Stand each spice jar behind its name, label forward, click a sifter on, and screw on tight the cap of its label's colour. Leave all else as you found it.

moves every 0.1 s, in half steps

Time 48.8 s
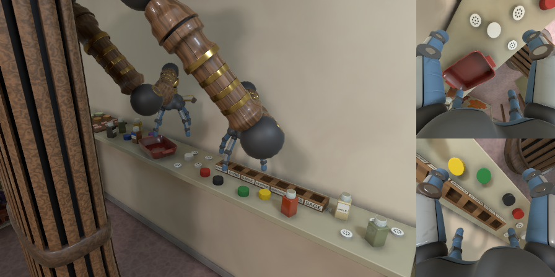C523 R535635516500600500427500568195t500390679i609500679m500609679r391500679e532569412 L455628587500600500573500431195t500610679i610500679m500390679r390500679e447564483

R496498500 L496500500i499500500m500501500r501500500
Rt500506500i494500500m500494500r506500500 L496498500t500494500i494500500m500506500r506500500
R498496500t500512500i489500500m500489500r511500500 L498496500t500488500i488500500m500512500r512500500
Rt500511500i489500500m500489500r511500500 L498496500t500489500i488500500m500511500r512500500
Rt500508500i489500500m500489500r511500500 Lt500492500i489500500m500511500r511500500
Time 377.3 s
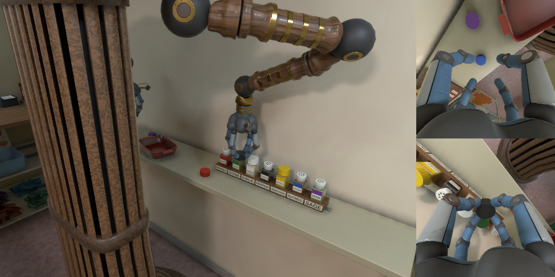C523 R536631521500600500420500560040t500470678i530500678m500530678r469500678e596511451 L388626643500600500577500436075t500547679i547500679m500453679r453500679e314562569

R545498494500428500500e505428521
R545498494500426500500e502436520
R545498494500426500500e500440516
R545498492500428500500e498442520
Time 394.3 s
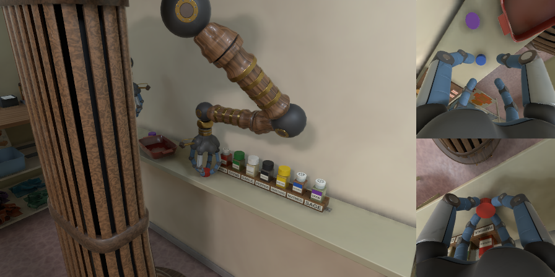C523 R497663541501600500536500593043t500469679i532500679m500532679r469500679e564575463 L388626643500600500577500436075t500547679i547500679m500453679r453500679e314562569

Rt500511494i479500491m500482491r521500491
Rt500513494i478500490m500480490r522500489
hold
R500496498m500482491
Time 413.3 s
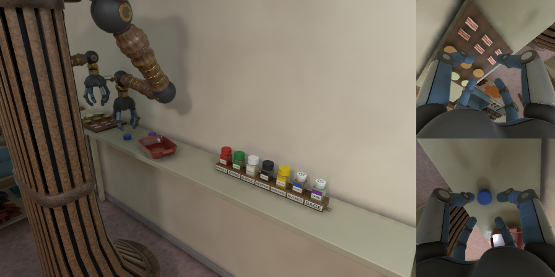C523 R379647647500600500596500471075t500453678i547500679m500547679r453500678e449578570 L320626700500600500576500436075t500547679i547500679m500453679r453500679e251561622

hold
hold
hold
hold
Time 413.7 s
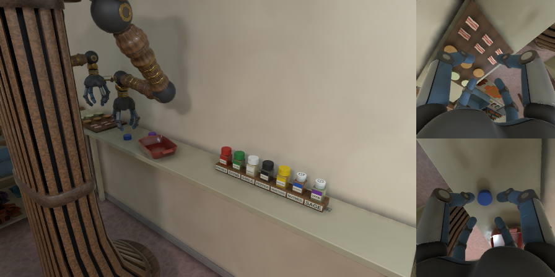C523 R378648647500600500596500471075t500453678i547500679m500547679r453500678e449578570 L320627700500600500577500436075t500547679i547500679m500453679r453500679e251561622

hold
R500506496500498500500
R501516494500494500500
R501520494500492500500
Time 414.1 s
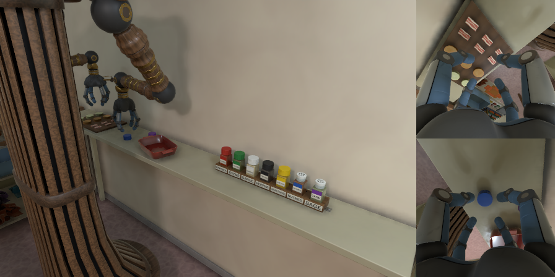C523 R378650647501600500596499474075t500453678i547500679m500547679r453500678e449578570 L320626700500600500576500436075t500547679i547500679m500453679r453500679e251561622

R500518496500494500500
R500510496
hold
hold
hold
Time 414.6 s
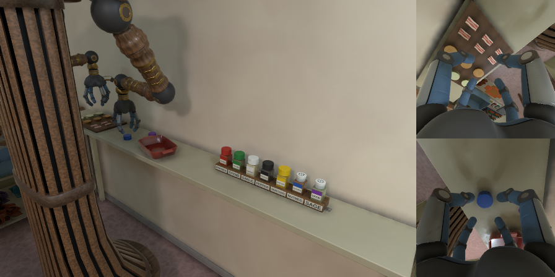C523 R379652647501600500597499475075t500453678i547500679m500547679r453500678e449579569 L320627700500600500577500436075t500547679i547500679m500453679r453500679e251561622

hold
hold
R498504498t500504500i495500500m500496500r504500500
R498512498
R496522498t500504500i495500500m500496500r504500500
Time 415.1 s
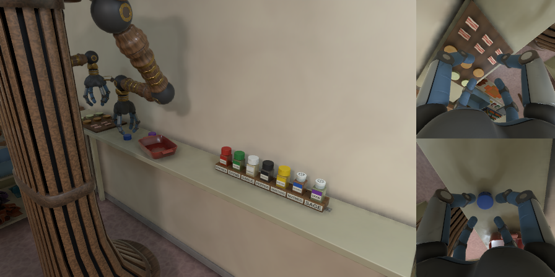C523 R378654647501600500597499475068t500457678i543500679m500544679r456500678e448579569 L320627700500600500577500436075t500547679i547500679m500453679r453500679e251561622

R496528500t500504500i495500500m500496500r504500500
R498530498t500504500i495500500m500496500r504500500
R500528498t500504500i495500500m500496500r504500500e494500501
R500522498t500504500i495500500m500496500r504500500e496498503
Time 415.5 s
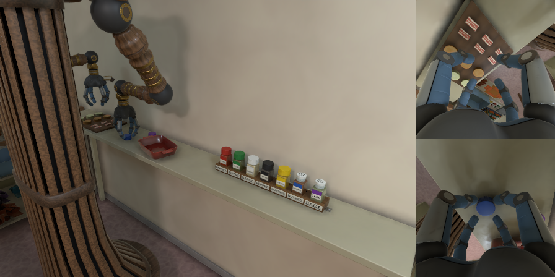C523 R378661647501600499597499475059t500462678i537500679m500540679r461500679e446580569 L320627700500600500577500436075t500547679i547500679m500453679r453500679e251561622

R500514498t500504500i495500500m500496500r504500500e496498503
R500508496t500504500i495500500m500496500r504500500
Rt500504500i495500500m500495500r504500500
Rt500504500i495500500m500495500r504500500
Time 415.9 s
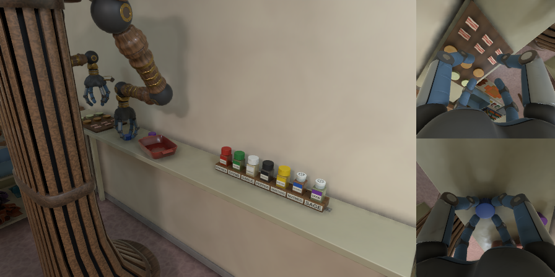C523 R378663647501600500597499475048t500467678i532500679m500535679r465500679e446580569 L320627700500600500576500436075t500547679i547500679m500453679r453500679e251561622

Rt500504500i495500500m500495500r504500500
Rt500504500i495500500m500495500r504500500
Rt500499500i500500499m500499500r499500500
Rt500504498i491500496m500493497r508500497
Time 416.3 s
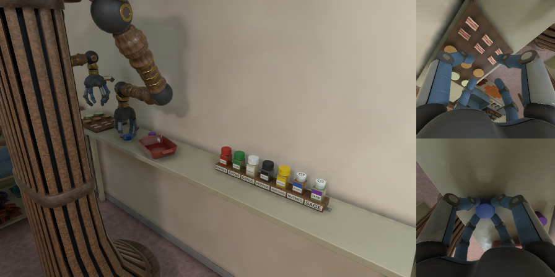C523 R378663647501600500597499475044t500468679i530500679m500532679r466500679e446580569 L320627700500600500577500436075t500547679i547500679m500453679r453500679e251561622

Rt500510495i484500492m500485493r516500493
Rt500514493i478500489m500480490r521500490
hold
Ri480499490
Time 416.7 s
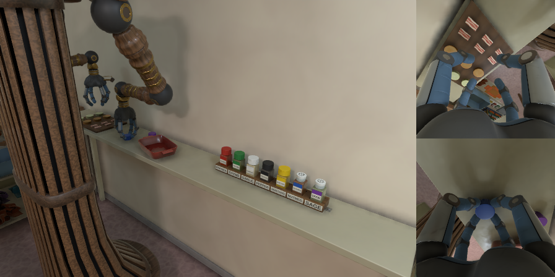C523 R378663647501600500597499475040t500470678i528500678m500530678r468500678e446580569 L320627700500600500577500436075t500547679i547500679m500453679r453500679e251561622

R500492496
R503484494502498500500
R514466488502492500500
R529448477500486500500
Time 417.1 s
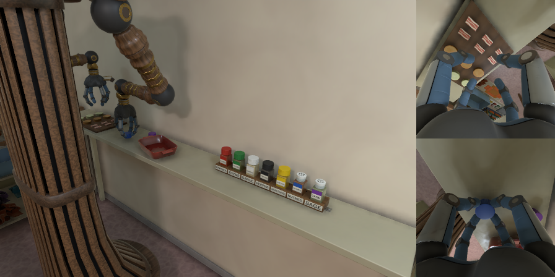C523 R380657646500600501598500480040t500470678i528500678m500530678r468500678e448580568 L320627700500600500576500436075t500547679i547500679m500453679r453500679e251561622

R553434464500476500500e559494481
R571426450498466500500e578492471
R584424440498460500500e585490464
R588426436498456498500e588486460
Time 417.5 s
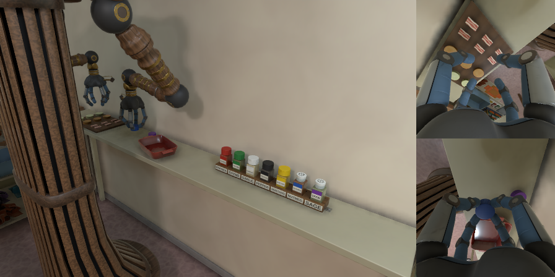C523 R396641635500600502600500506040t500470678i528500678m500530678r468500678e465580559 L320626700500600500576500436075t500547679i547500679m500453679r453500679e251561622

R589432434496456498500e586480460
R589444434496456500500e584474456
R590464437496456500500e583474448
R591482435496456498500e580474443
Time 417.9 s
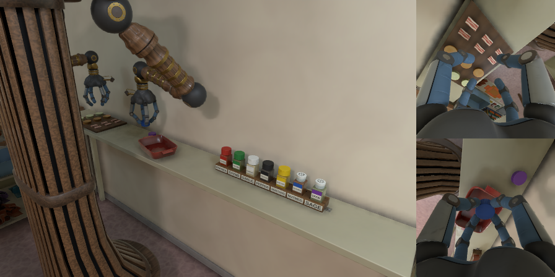C523 R415631621500600502592500539040t500470678i528500678m500530678r468500678e485576547 L320627700500600500577500436075t500547679i547500679m500453679r453500679e251560622

R589494434496456498500e578470439
R591498435496456500500e577464435
R591500435496456500500e575458431
R589500434498456500500e571452428
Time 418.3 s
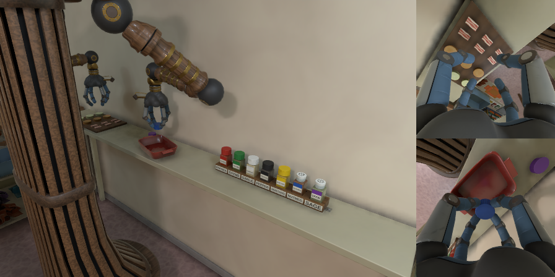C523 R435631607500600501573499568040t500470678i528500678m500530678r468500678e502569530 L320626700500600500577500436075t500547679i547500679m500453679r453500679e250561622

R591500435498456500500e568448426
R591500435498456500500e564444425
R590498437498456500500e558438425
R588498436498458500500i480498490m498482491e552434424
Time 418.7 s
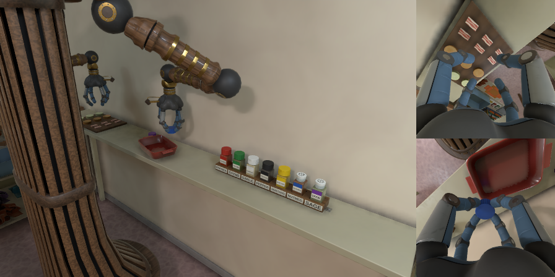C523 R454631593500600501546499589040t500470678i528500678m500530678r468500678e517556512 L320626700500600500577500436075t500547679i547500679m500453679r453500679e250561622

R588498436498458500500
R589500434498456500500
R588498436500456500500
R587498436500458500500e530424423
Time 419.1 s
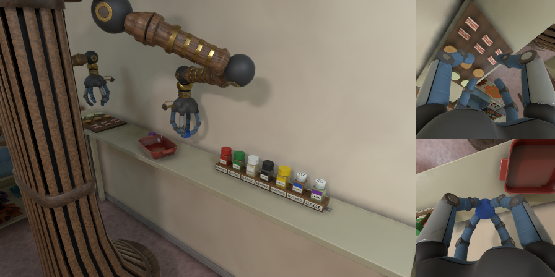C523 R474631579499600501514499599040t500470678i528500678m500530678r468500678e525541492 L320627700500600500576500436075t500547679i547500679m500453679r453500679e251561622

R588500436498458500500
R588500436498456500500
R588498436500456500500
R587498436500456500500e506428438
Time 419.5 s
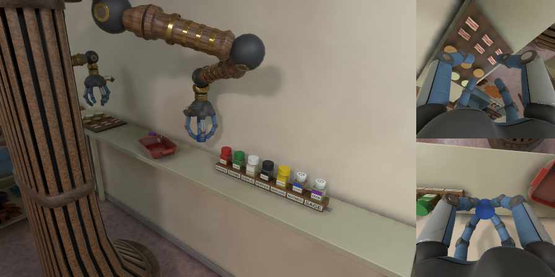C523 R494631565499600500480499598040t500470678i528500678m500530678r468499678e529525476 L320626700500600500576500436075t500547679i547500679m500453679r453500679e251561622

R587500436500458500500e502430448
R588498436500458498500e498434447
R587498436500456498500e496438453
R586498438500456500500
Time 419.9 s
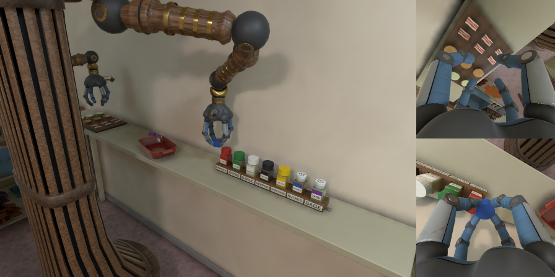C523 R513631551500600500449499586040t500470678i528500678m500530678r468499678e529509463 L320626700500600500577500436075t500547679i547500679m500453679r453500679e251561622

R588498438500456500500
R588498436498456500500
R587500436498458498500e491460473
R586500438500458498500e491466473
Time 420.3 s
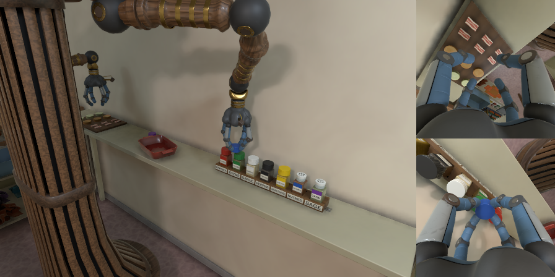C523 R533631537500600500423500564040t500470678i528500678m500530678r468499678e526499455 L320626700500600500576500436075t500547679i547500679m500453679r453500679e251560622

R586498438500456500500e491468477
R587498436500456500500e491478479
R586498438500456498500e491486479
R587500436500456498500e489502476
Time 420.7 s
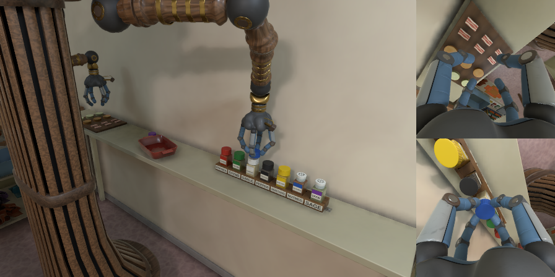C523 R553630523499600500406499535040t500470678i528500678m500530678r468499678e524494449 L320626700500600500576500436075t500547679i547500679m500453679r453500679e251560622

R586498438500456498500e484528466
R584498438500456500500e482536466
R585496436500456500500e492520485
R584500438498456498500
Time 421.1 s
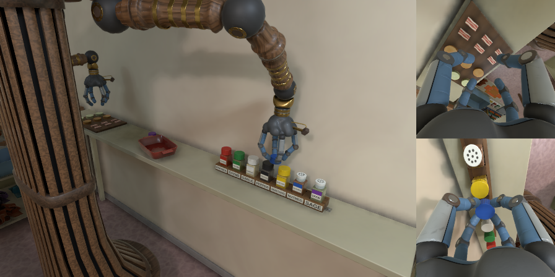C523 R572630509499600500400499501040t500470678i528500678m500530678r468499678e521499443 L320626700500600500577500436075t500547679i547500679m500453679r453500679e251560622

R584500440498456498500
R582500442500458498500i481497490r520501490e500524502
R571498448500464498500e501518506
R553500460500472498500e503520508
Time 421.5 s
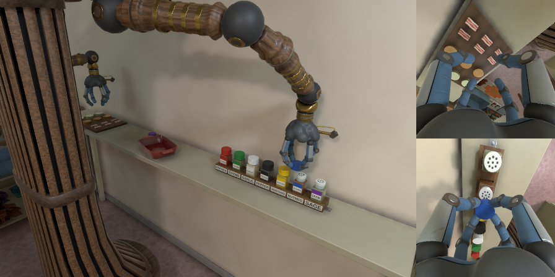C523 R590631497499600500404499472040t500470678i528500678m500530678r468500678e520504443 L320626700500600500576500436075t500547679i547500679m500453679r453500679e251560622

R531500476500482498500
R513500490498492498500
R502498496
R498498500500498498500
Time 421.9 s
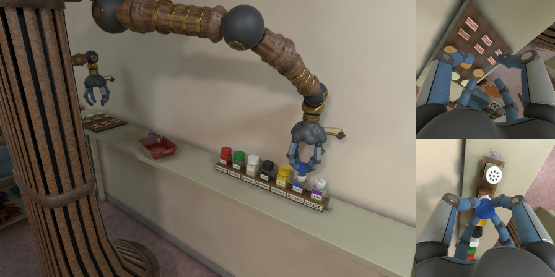C523 R593631495499600499406499466040t500470678i528500678m500530678r468500678e521506444 L320626700500600500577500436075t500547679i547500679m500453679r453500679e251560622

hold
hold
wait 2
R496498500
R494496501
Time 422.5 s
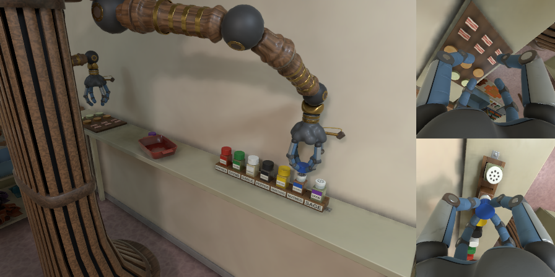C523 R593631495500600500406500466040t500470678i528500678m500530678r468500678e520506443 L320626700500600500576500436075t500547679i547500679m500453679r453500679e251560622

hold
hold
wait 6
R498504500
R498512498
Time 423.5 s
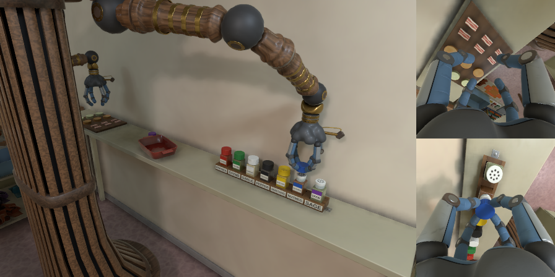C523 R593632495500600500406500466040t500470678i528500678m500530678r468500678e520506443 L320626700500600500576500436075t500547679i547500679m500453679r453500679e251560622

R498520498i481497491m499483492r520500490
R500524498
R498526500
R498526500e506516515
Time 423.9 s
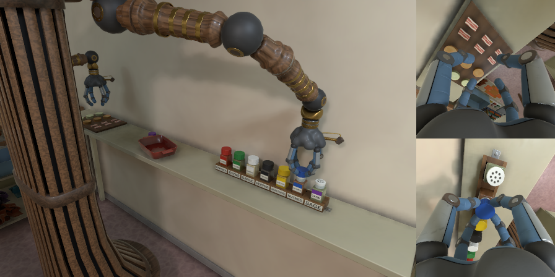C523 R593637495499600500406499466040t500470678i528499678m501530678r468500678e521511445 L320626700500600500577500436075t500547679i547500679m500453679r453500679e251560622

R498520500
R498512500500504498500
R496506498500526498500
R496504498500550500500
